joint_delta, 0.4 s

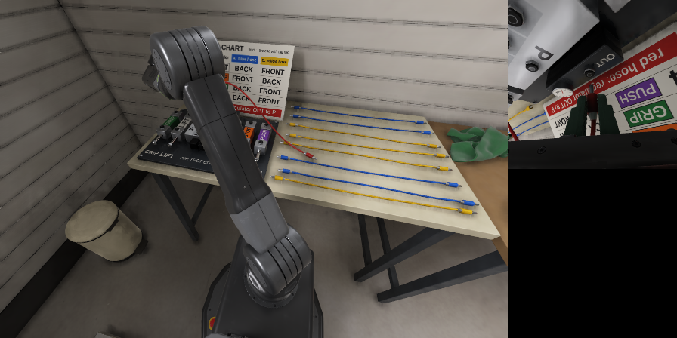R joints -50 46 58 -40 80 100, 603 357 114, 48 -42 -77, 66 76 0, 13. Torso joints 287. Base. Head 13 48. Camera -92 20 506, 65 15 -74, 23 -97 0

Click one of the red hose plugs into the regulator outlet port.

R502505511495485507487 B500500500
